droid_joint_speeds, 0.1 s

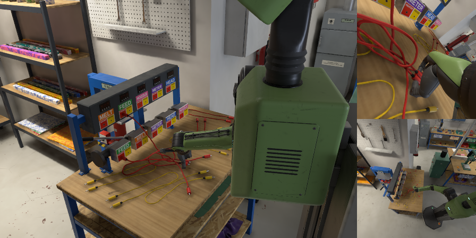R joints -2 39 69 -68 81, 349 -574 16, -12 -4 -99, 14 -99 3, 15, tips 17 26 107, 17 66 107, 6 45 63, -10 43 55. Torso joints 919. Base. Camera 130 524 855, 19 -86 -47, -98 -20 -3

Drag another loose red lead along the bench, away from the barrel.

[-0.52, 0.17, 0.41, -0.20, 0.53, 1.00, 0.000, 0.000, 0.000, 0.000, 0.000, 0.000, 0.000, 0.000, 0.000, 0.000, 0.000, 0.000, 0.000, 0.000, 0.000, 0.00]
